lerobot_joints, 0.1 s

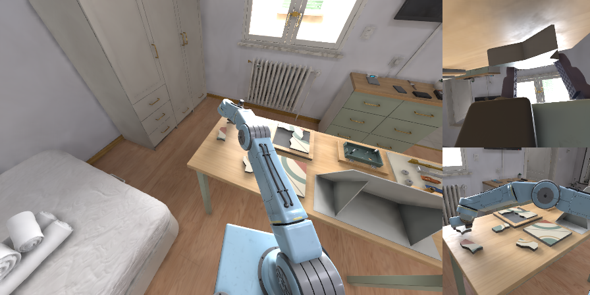R joints -24 71 8 41 -65 56 -121, 815 268 49, 60 -24 -76, 36 93 0, 53. Torso joints 535. Base. Camera 17 201 660, 65 14 -75, 21 -98 0
{"j1.pos": -23.6, "j2.pos": 71.4, "j3.pos": 8.0, "j4.pos": 40.7, "j5.pos": -65.3, "j6.pos": 56.5, "j7.pos": -121.3, "grip.pos": 74, "t1.pos": 534.7, "forward.pos": 0.0, "left.pos": 0.0, "turn_left.pos": 0.0}

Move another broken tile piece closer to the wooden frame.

{"j1.pos": -22.4, "j2.pos": 64.8, "j3.pos": 9.1, "j4.pos": 53.2, "j5.pos": -68.8, "j6.pos": 52.7, "j7.pos": -113.2, "grip.pos": 60, "t1.pos": 535.1, "forward.pos": 0.1, "left.pos": 0.2, "turn_left.pos": 0.0}
